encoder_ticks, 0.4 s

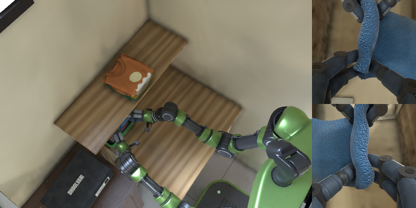R joints -10 20 98 18 -72 -20, 746 -17 997, 85 53 -2, 2 0 100, 9, tips 0 -16 145, 12 10 148, -12 9 147. L joints -4 19 99 22 -74 -25, 746 69 998, 85 -53 -2, -2 0 -100, 5, tips 0 11 146, 12 -12 148, -12 -11 148. Torso joints 548. Base. Camera 190 402 2493, 28 -34 -90, -82 -58 -4
1934,2272,3159,2253,1234,1816,9,0,-16,145,12,10,148,-12,9,147,2003,2263,3175,2301,1207,1760,5,0,11,146,12,-12,148,-12,-11,148,548,0,0,2048

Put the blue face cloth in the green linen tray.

1945,2375,2968,2269,1332,1772,0,0,-2,140,12,-4,143,-12,-3,142,2009,2367,2983,2318,1299,1711,0,0,-5,139,12,2,142,-12,3,142,548,0,0,2048
